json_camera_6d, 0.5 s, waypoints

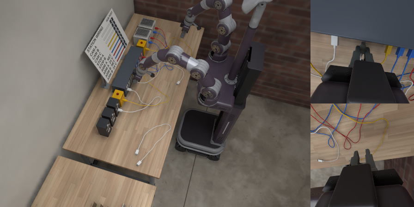R 209 -520 1931, -21 46 86, 29 -81 51, 22. L -143 -166 1856, -33 41 85, 30 -81 50, 17. Base. Camera 1551, 0 -53 -85
{"right": {"position": [0.209, -0.520, 1.931], "rotation": [-0.934, -0.356, -0.037, 0.289, -0.811, 0.509], "gripper": 0.022}, "left": {"position": [-0.143, -0.166, 1.856], "rotation": [-0.893, -0.424, -0.149, 0.300, -0.810, 0.504], "gripper": 0.017}, "base": [0.000, 0.000, 0.000]}

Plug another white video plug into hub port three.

{"right": {"position": [0.210, -0.520, 1.931], "rotation": [-0.934, -0.356, -0.037, 0.289, -0.811, 0.509], "gripper": 0.022}, "left": {"position": [-0.155, -0.169, 1.857], "rotation": [-0.893, -0.424, -0.150, 0.300, -0.810, 0.504], "gripper": 0.000}, "base": [0.000, 0.000, 0.000]}
